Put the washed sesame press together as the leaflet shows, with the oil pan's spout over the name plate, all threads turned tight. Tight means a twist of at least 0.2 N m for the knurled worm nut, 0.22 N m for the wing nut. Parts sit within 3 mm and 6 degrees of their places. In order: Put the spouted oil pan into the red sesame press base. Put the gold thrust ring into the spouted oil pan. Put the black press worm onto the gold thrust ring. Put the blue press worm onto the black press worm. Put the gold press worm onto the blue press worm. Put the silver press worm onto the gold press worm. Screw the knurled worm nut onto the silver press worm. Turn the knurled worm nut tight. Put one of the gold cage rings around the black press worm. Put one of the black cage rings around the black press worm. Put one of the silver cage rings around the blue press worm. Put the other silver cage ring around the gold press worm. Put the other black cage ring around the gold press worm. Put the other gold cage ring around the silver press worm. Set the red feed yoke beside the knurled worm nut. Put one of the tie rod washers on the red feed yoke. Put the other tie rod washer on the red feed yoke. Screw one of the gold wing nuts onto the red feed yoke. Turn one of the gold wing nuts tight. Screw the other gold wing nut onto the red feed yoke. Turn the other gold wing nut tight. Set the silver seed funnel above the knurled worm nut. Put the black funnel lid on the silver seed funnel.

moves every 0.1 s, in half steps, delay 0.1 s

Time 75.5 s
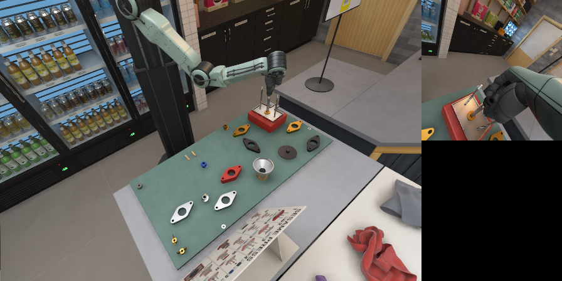C547 R560659476499600509533492594022t520534649i531575650m508575649r486552567e479628473

R503508504498492500500
R500508502496492501500
R500506500t502512497i499494499m500496499
R500506500500498500500
R500508502
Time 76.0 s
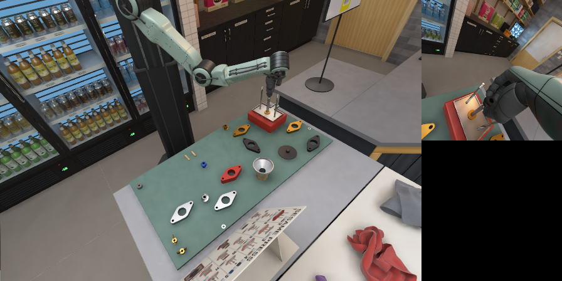C547 R560661477499600506526494596022t520534649i531575650m508575649r486552567e481627473

R500508500
R498510500
R498510500
R500508500
R500508500
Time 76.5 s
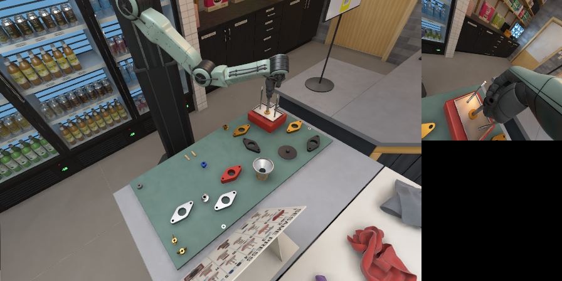C547 R560664477498600507526494596022t520535649i531575650m508576650r486552567e480627473

R500508500
R500508500
R500506500
R498504500
R498502500
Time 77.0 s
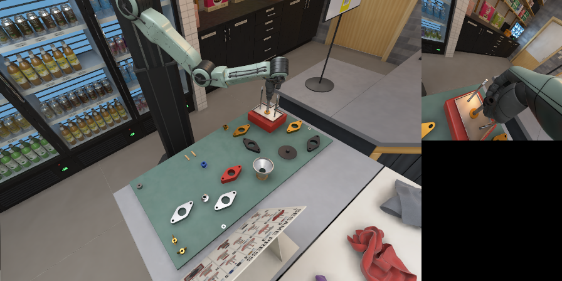C547 R560666477498600507526494596022t520535649i531576650m508576650r486552567e480627474

hold
R500500500
hold
hold
R500510500498498498500
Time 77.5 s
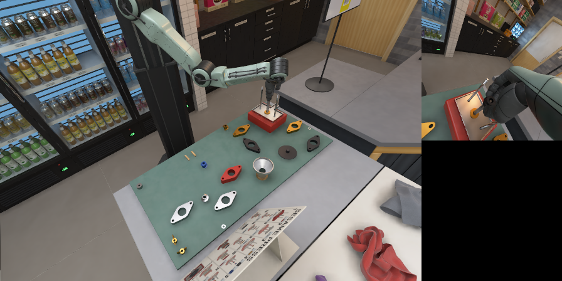C547 R560667477499600507526494596022t520535649i531576651m508576650r486552567e480628474

R500524500496498499500
R498546500494500499500
R500562502494500499500
R500564502494498499500
R498554500494498499500
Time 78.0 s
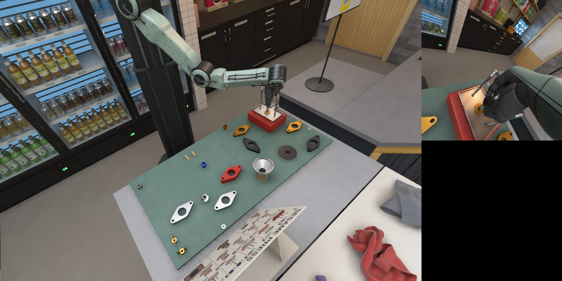C547 R560678477499600502525498597022t520535649i531575650m508576650r486552567e478629475

R498538500
R500524500498500498500
R500510500
hold
hold
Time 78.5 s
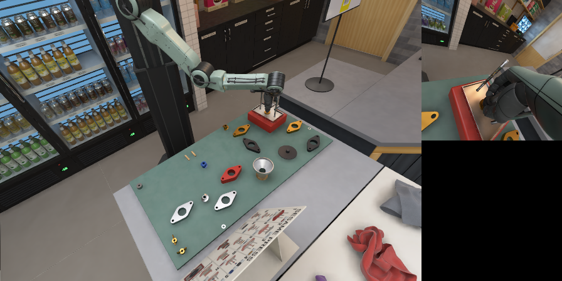C547 R560686477500600500524500597022t520535649i531575650m508576650r486552567e478630476

R500502500t500509498i500495499m500497499
Rt500503500i500498500m500499500
Rt500499500i500501500m500501500
hold
Ri499501500m500501500
Rt500499500i500501500m500501500
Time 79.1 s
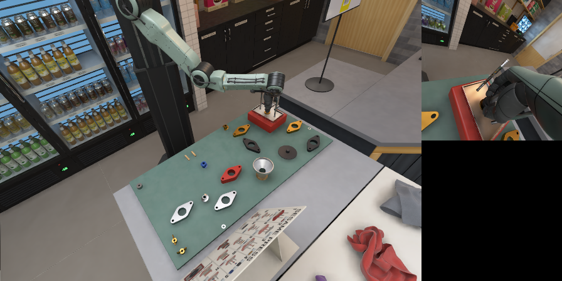C547 R560686477500600500524500597024t520533649i531577651m508577650r486552567e477631476

Rt500497500i500503500m500503500
Rt500493500i500508500m500507500r500498504
Rt500493500i500509499m500508500r500497507
Rr500497508
Rr500499507
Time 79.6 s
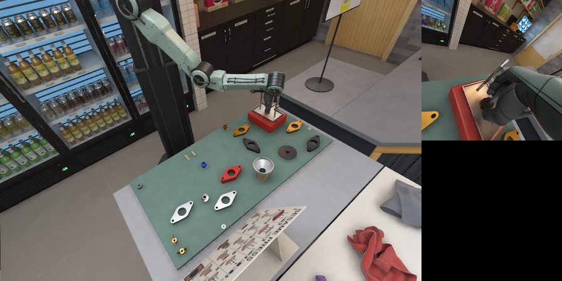C547 R560686477500600500524500597039t520527649i531585650m508585650r486549572e477631476

Rr500500505
Rr500500503
Ri500499500r500500502
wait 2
R500484500i500501500m500501500
R500464500
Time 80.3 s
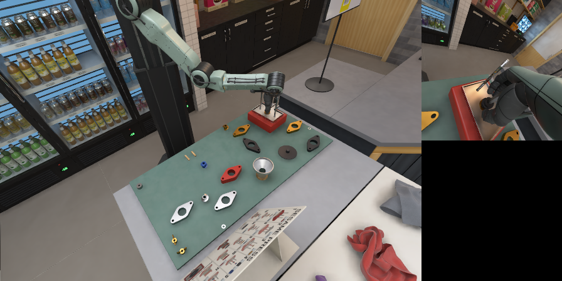C547 R560686477500600500524500597041t520526649i531586650m508586650r486549579e477631476

R500438500
R498416500
R500400500
R501398496
R509404475502506502500
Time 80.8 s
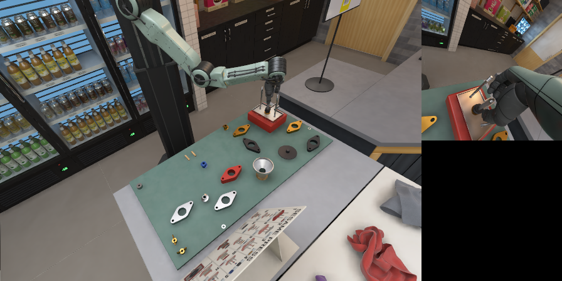C547 R560667477501600500524500597042t520526649i531587650m508587650r486549579e479629476

R514418452502514502500
R508444426502518502500
R495474414502522502500
R472500427502528500500
R451520448502534498500
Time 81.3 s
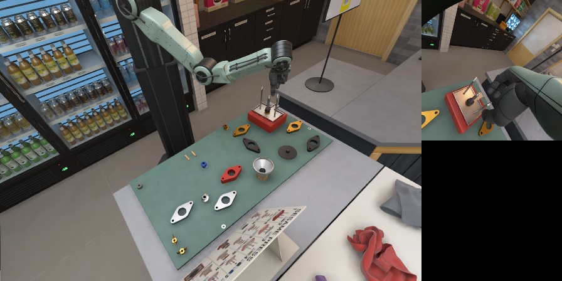C547 R562649462500600501537499593042t520526649i531587650m508587650r486549579e483622467

R431534455502534498500
R419540452502532498500
R416542449502532500500
R418542446502532500500
R418542446502532500500
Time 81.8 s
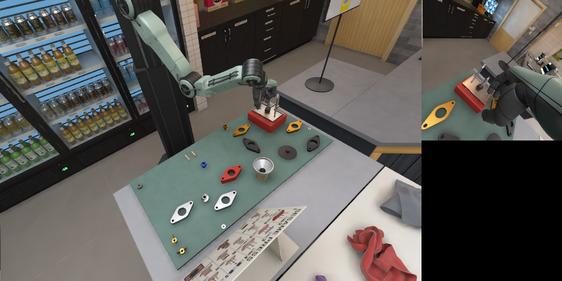C547 R543658448503600503564496576042t520526649i531587650m508587650r486549579e462637465

R419542450502534500500
R419542450500534500500
R416542449500532500500
R416540449502532500500
R418540448502532500500
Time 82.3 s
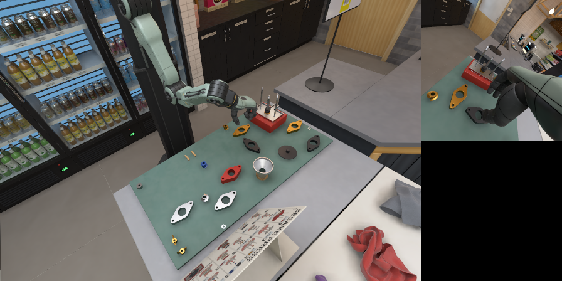C547 R520669433505600504585494552042t520526649i531587650m508587650r486549579e441648470

R418542448502532500500
R418542448500532500500
R418542448500532500500
R418540448500532500500
R418540448502532500500
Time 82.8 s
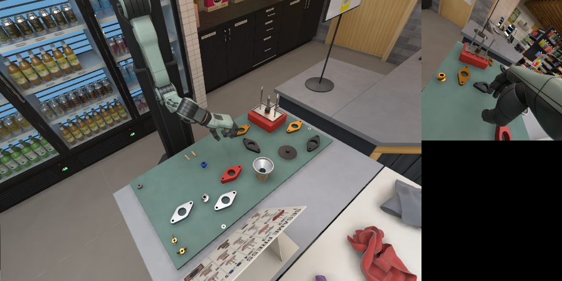C547 R497681419508600504597491522042t520526649i531587650m508587650r486549579e426653477

R418542448502532500500
R421540450500532500500
R427536455500528502500
R447528467500522502500
R469518480500514500500
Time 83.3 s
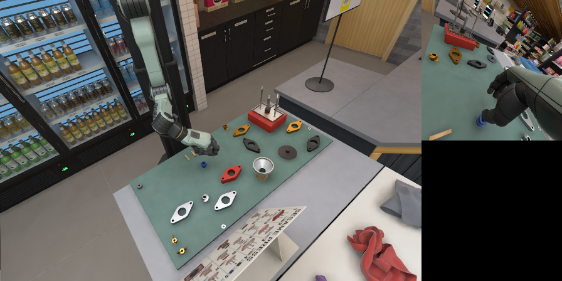C547 R475692405511599504599490492042t520526649i531587650m508587650r486549579e418655482

R487508490
hold
R500500500498500502500
hold
hold
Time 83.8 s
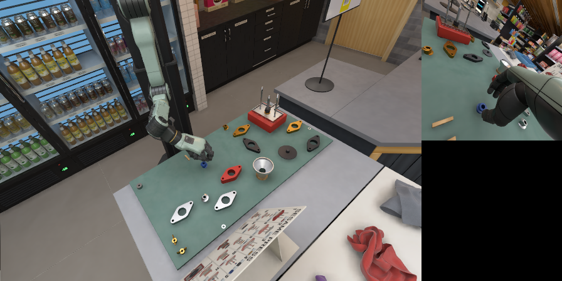C547 R471694402511599503598490486042t520526649i531587650m508587650r486549579e417655483

hold
R500512500500502500500
R500526500500506500500
R500542500500506500500
R500550500500504500500
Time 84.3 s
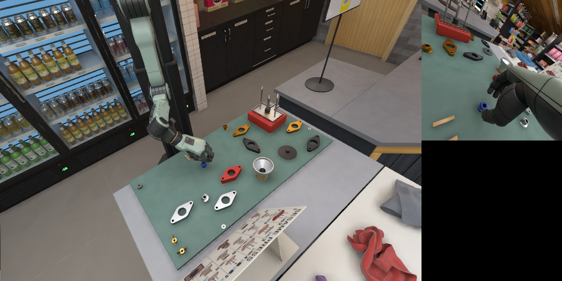C547 R471697402511599502598490484042t520526649i531587650m508587650r486549579e417655484

R500544500
R500528500
R498514500
hold
R500500502
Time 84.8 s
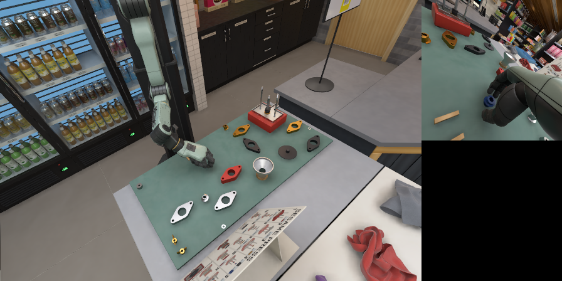C547 R471706402511599502598490482042t520526649i531587650m508587650r486549579e417655485

hold
Rt499502500i500499500m500498500
Rt499505500i500496500m500494500
hold
Rt500504500i500496500m500494500
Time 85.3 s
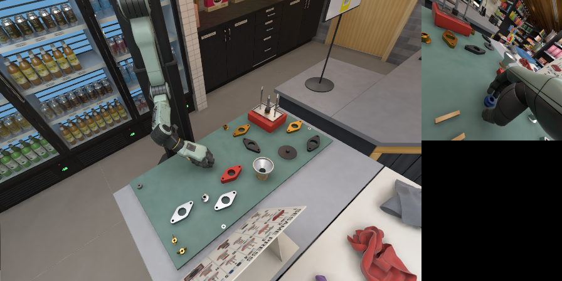C547 R471706402511599502598490482038t519528649i531586650m508585650r486549579e417655485

Rt500504500i500496500m500494500
Rt500504500i500496500m500494500
Rt500504500i500496500m500500499
Rt500504500i500496500
Rt500499500i500496500m500502500
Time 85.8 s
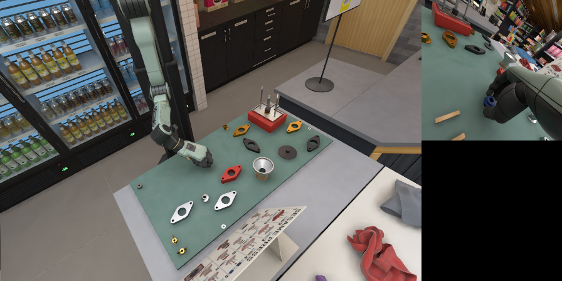C547 R471706402511599502598490482025t519534649i531579650m508577650r486549579e417655485

Ri500495500
Rt500503499i500499500m500499500
Rt501508498i499499499m500497499r500500498
Rt501507499m500498499r500500496
Ri499497499
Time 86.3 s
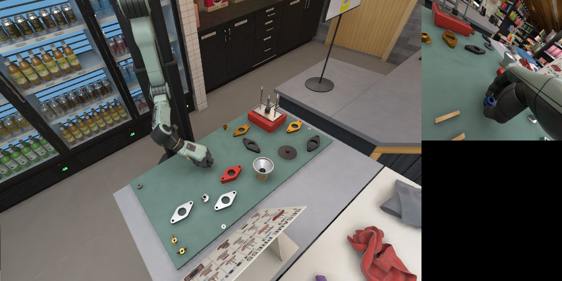C547 R471706402511599502598490482023t519535648i531576650m508578650r486549579e417655485

Rt500505499m500498499r500500497
Rt500506499i500495499m500497499r500500497
Rr500500497
Rt501507498r500501497
Rr500501497
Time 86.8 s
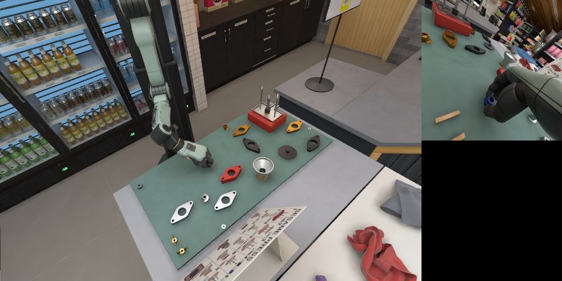C547 R471706402511599502598490482022t519536649i531576650m508577649r486549573e417655485

Rr500501497
hold
Rr500501497
hold
hold
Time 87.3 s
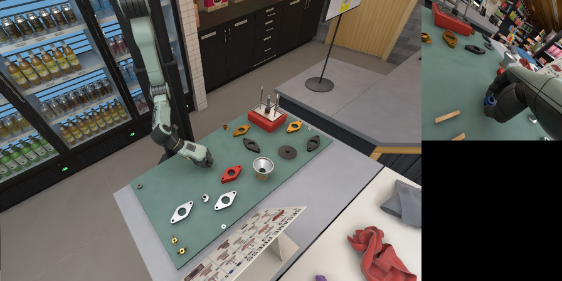C547 R471706402511599502598490482021t519536648i531576650m508577649r486551568e417655485

R500484500
R502468502
R511446511
R525430521500498500500
R536442529500486500500t500509498i499495499m499496499r500501500
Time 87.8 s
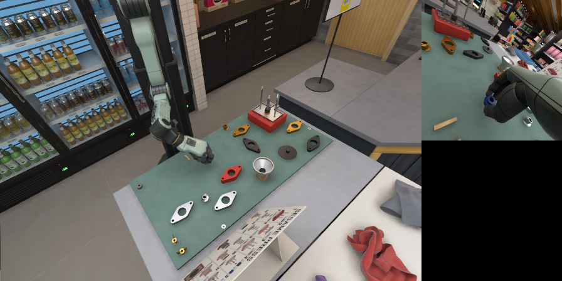C547 R472697404510599502598490482021t519536648i531576650m508577649r486551567e417655486

R545462536500472500500t501510498i499494499
R559468547502466500500t501511498
R570466555502466500500i499493498m500496499
R574464559500466500500
R575462563500466500500
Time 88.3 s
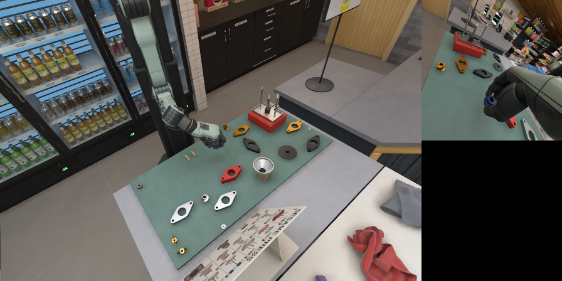C547 R488686416509600504599491509020t519537649i531576650m508576649r486552567e421655483

R575462563502466500500
R575462561502466498500
R575464561502466498500
R575464561502466500500
R575462561502466500500
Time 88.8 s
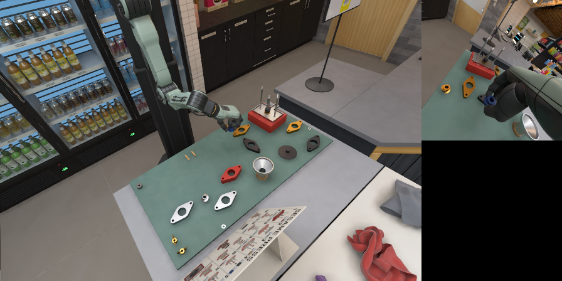C547 R508676434507600506591491540020t519537649i531576650m508576649r486552567e430653478

R575462561502466498500
R575462563502464498500
R575462561502466500500
R575464561502466500500
R575464561502466498500
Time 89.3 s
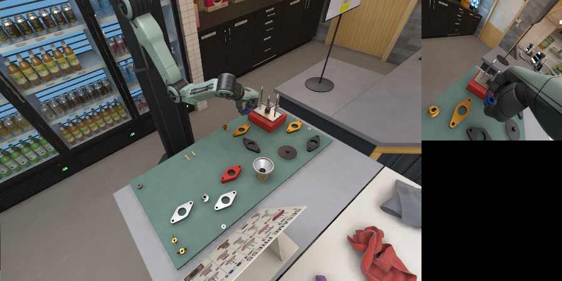C547 R529666451504600508573492568020t519537649i531576650m508576649r486552567e446647472

R575462563502466498500
R575462561500468500500
R568466556500466500500
R561472550502468498500
R559490547502474498500
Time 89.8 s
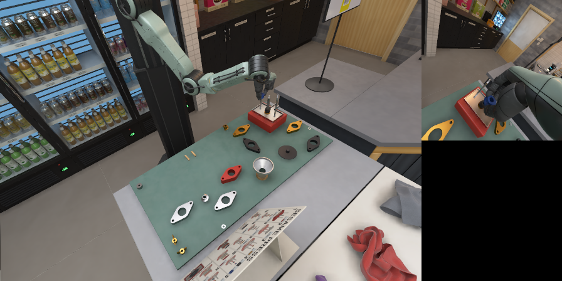C547 R549656467500600509547492588020t519537649i531576650m508576649r486552567e467636470

R554506545500480500500
R539516535500486500500
R523518519500490498500
R509512507
hold
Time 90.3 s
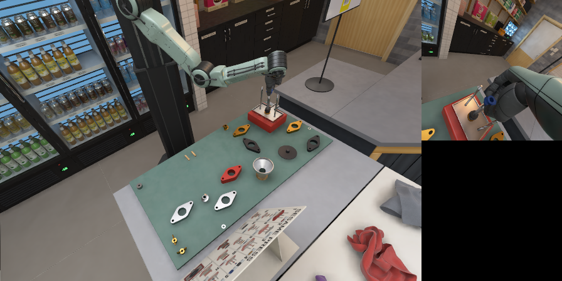C547 R560659477499600509532492594020t519537649i531576650m508576649r486552567e479628473

hold
R500498500
hold
hold
hold
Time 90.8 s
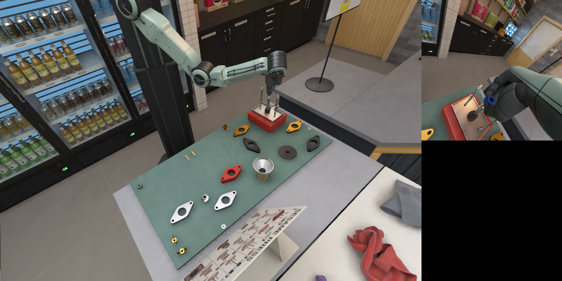C547 R560659477499600509533491594020t519537649i531576650m508576649r486552567e479628473

hold
R498500500
R500504500
R502508498500498500500
R502508498500496500500
R500508498
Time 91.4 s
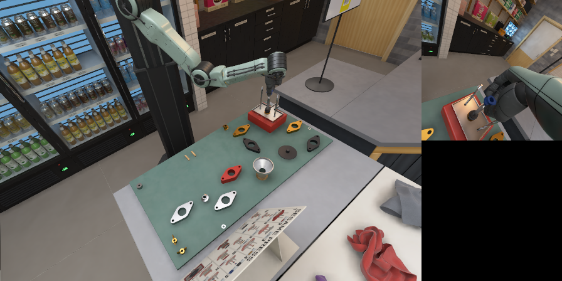C547 R560660476499600509532491594020t519537649i531576650m508576649r486552567e479628473

R500508500
R500510500
R500510500
R500510500
R500510500
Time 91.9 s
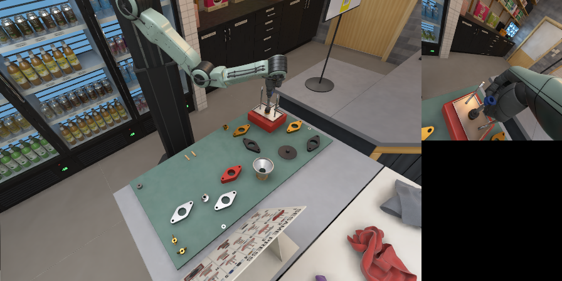C547 R560663476499600509531491595020t519537649i531576650m508576649r486552567e479628473

R498510500498498500500
R498508500
R500508500
R500508500
R500508500
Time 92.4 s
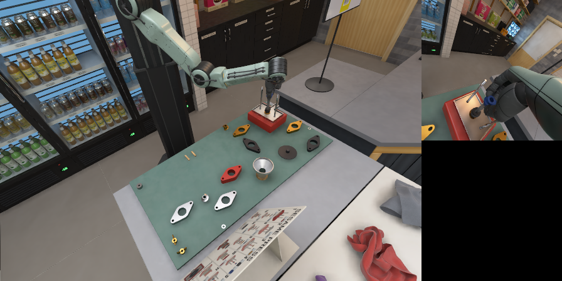C547 R560665476499600509530492595020t519537649i531576650m508576649r486552567e479628473

R500506500
R500504500
hold
hold
hold
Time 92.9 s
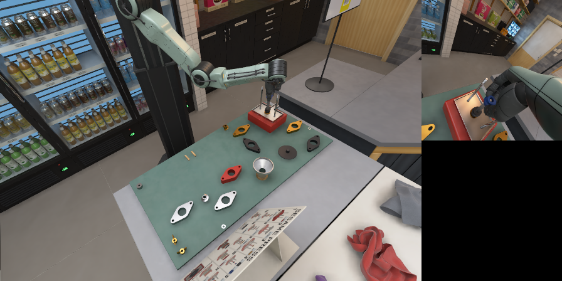C547 R560667476499600508530492595020t519537649i531576650m508576649r486552567e479628473

R498508500
R498520500496500499500
R500538502492498499500
R500550502490496499500
R500550502492496497500
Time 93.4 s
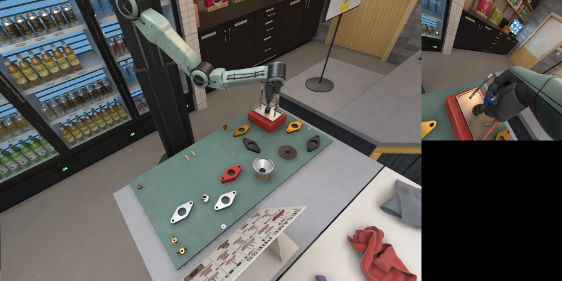C547 R560673476499600505529496596020t519537649i531576650m508576649r486552567e478630474

R500544502492498497500
R500530500t501509497i498494498m501498499
R500520500t501508498
R500510500t501507498i498495498
Rt501508498i499495499m500499500
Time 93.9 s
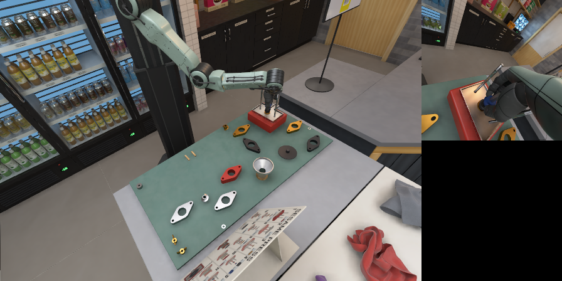C547 R560683477500600500528500596021t519536649i531576650m508576649r486552567e477631476

hold
hold
Rt500504499i499497499
Rt500499500i500500499m500499500
Ri500501500m500501500
hold
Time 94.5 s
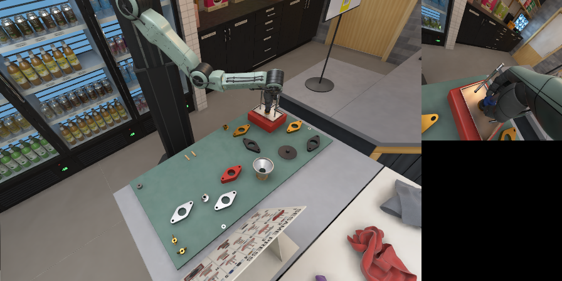C547 R560683476500600500528500596023t519535649i531577649m508576650r486552567e476631476

Rt500499500i500501500m500502500
Ri500501500
Rt500495500i500505500m500505500r500500501
Rt500492500i500509500m500508500r500498505
Ri500507500r500497508
Rr500497508
Rt501499500r500499506
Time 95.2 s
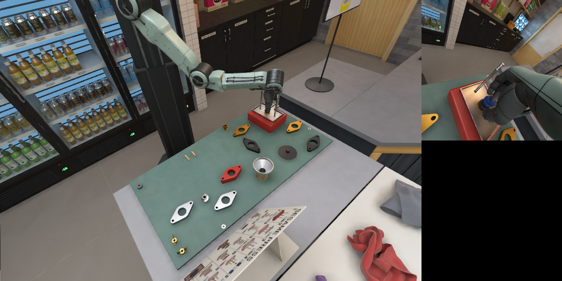C547 R560683476500600500528500596039t519527649i531586650m508585650r486550572e476631476

Rr500500504
hold
hold
R500486500t500499500m500501500r500500501
R500466500
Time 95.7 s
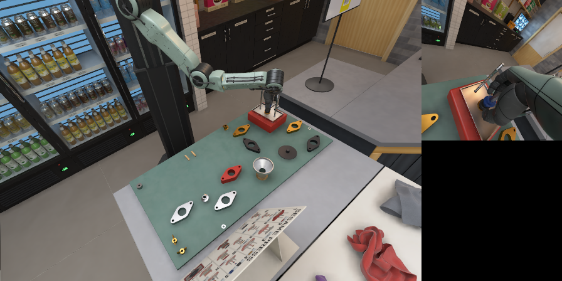C547 R560683476500600500528500596041t520526649i531586650m508586650r486549579e476631476

R498440500
R498418500
R499404496
R500404488
R499426460502508502500
